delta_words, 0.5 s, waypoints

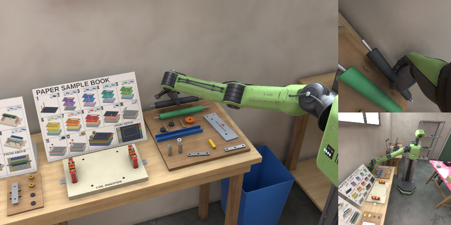R 24 988 1470, 39 91 14, -33 0 95, 24, tips 15 28 124, 24 67 125, 6 67 125, -10 41 57. Base. Camera 1052, -1 58 81, 100 1 0

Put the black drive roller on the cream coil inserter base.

R up 63 tipaway 0 close 15t502522492i499488496m499487495r500500500 B500500500
